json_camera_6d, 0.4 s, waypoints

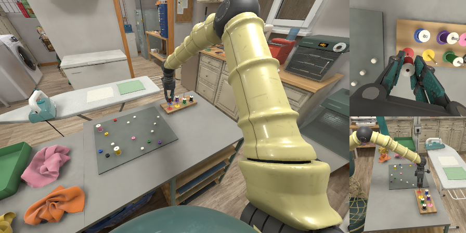R -40 -136 936, 0 76 65, 95 -21 24, 24. Base. Camera 626, 0 -76 -65
{"arm": {"position": [-0.040, -0.136, 0.936], "rotation": [-0.319, -0.618, 0.719, 0.948, -0.208, 0.241], "gripper": 0.024}, "base": [0.000, 0.000, 0.000]}

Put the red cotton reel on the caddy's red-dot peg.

{"arm": {"position": [-0.041, -0.110, 0.959], "rotation": [-0.319, -0.619, 0.718, 0.948, -0.208, 0.242], "gripper": 0.001}, "base": [0.000, 0.000, 0.000]}
